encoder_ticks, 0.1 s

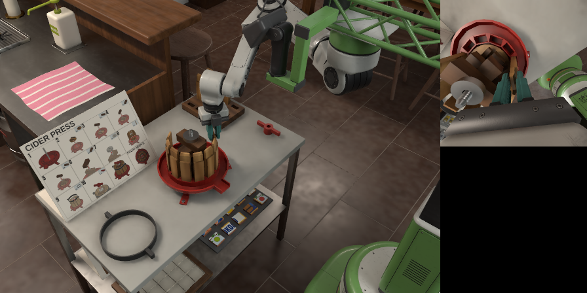R joints 22 100 -114 133 81 -66 -39, 673 207 186, 0 0 -100, -50 -86 0, 17. Torso joints 438. Base. Camera -80 1005 1172, 49 -54 -69, -74 -67 0
2300,3189,756,3563,2975,1297,1602,17,438,0,0,2048

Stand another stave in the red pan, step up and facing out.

2303,3193,762,3567,2980,1296,1601,23,438,0,0,2048
